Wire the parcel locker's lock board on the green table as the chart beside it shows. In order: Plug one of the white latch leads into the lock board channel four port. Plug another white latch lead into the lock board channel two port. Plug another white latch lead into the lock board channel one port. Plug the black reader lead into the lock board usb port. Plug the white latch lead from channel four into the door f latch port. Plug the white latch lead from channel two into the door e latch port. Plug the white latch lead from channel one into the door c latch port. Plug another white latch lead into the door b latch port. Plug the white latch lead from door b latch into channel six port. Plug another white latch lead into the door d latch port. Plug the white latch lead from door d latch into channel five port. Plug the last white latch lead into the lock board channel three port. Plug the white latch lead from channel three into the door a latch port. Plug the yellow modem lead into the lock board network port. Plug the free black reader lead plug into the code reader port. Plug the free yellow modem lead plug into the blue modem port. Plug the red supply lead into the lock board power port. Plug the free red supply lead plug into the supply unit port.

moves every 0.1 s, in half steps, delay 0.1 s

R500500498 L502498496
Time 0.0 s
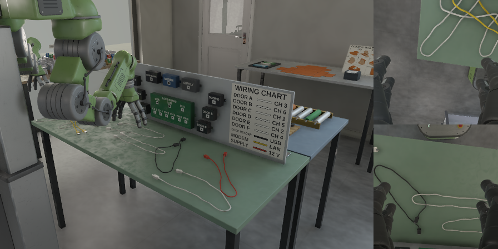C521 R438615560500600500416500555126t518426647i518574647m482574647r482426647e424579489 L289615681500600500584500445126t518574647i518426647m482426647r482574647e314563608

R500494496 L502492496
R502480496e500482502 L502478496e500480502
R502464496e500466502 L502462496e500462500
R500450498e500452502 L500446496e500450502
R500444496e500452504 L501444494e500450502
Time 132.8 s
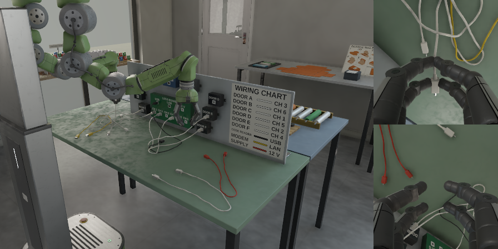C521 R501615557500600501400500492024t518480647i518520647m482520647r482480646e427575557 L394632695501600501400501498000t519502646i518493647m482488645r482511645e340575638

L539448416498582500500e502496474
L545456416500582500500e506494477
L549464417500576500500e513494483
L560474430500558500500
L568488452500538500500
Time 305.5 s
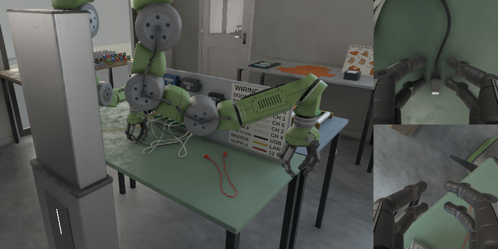C521 R585615457500600500400500492024t519480647i518520647m482520647r482480647e510570456 L438658608500600500426500433029t518523646i518478646m482477646r482523646e414577537

Lt500498500i500502500m500501501r500498500
L499504494t500495500i500504500m500503501r500496500
L501504494i500505500
Lt500495500m500505500r500496500
L500506496t500496500i500504500m500505500r500496500
L498506496t500496500i500505500m500505500r500496500
Lt500496500m500505500r500496500
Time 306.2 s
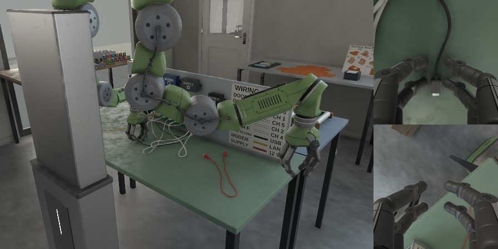C521 R585615457500600500400500492024t519480647i518520647m482520647r482480647e510570456 L439658607500600500426501433018t518517646i518482646m482481646r482518646e414577536

Lt500496500i500504500m500505500r500496500
Lt500496500i500504500m500505500r500496500
Lt500496500i500504500m500499500r500501500
Lt500496500i500505500m500499500
Lt500496500i500505500r500501500
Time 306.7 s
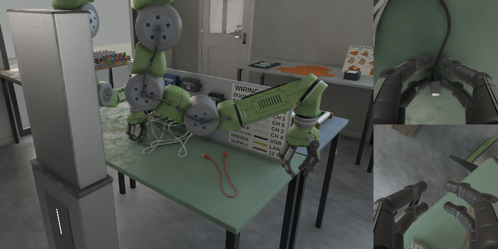C521 R585615457500600500400500492024t519480647i518520647m482520647r482480647e510570456 L439658607500600501426501433006t518511646i518489646m482485647r482516646e414578536

Lt500496500i500504500
Lt500496500i500504500
Lt500495500i500505500
Lt500495500
Lt500494499i500506499
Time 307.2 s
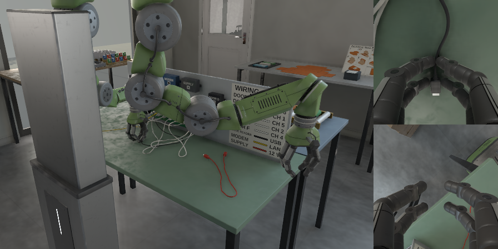C521 R585615456500600500400500492024t519480647i518520647m482520647r482480647e510570456 L439658607501600500426501433000t519507647i518492647m482484647r482516646e414577536

Lt500491496i500512495m500511497r500490497
Lt500478487i500531481m500529485r500471485
Lt500467477i500544465m500543471r500457471
Lt500465475i500547461m500544468r500455468
Lt500468476i500544463
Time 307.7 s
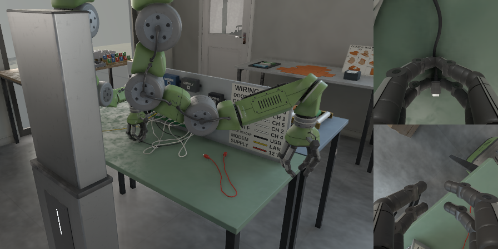C521 R585615457500600500400500492024t519480647i518520647m482520647r482480647e510570456 L439658607501600500426501433000t518504646i518495646m482487645r482514645e414577536

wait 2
L498496498
L498482498
L498462500
Re500498500 L498442502500502500500e500492496
L497426506500510500500
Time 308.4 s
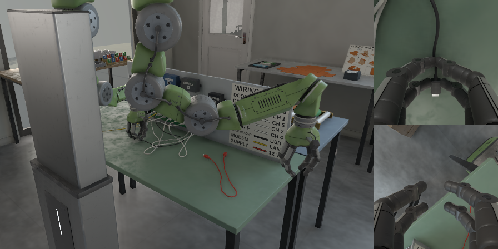C521 R585615457500600500400500492024t519480647i518520647m482520647r482480647e510570456 L439653607500600500426500433000t518504646i518494646m482487645r482513645e413576535

L495412514500522502500
L492406527498540502500
L489408537498558502500
L486410549498572500500
L485416558500578500500
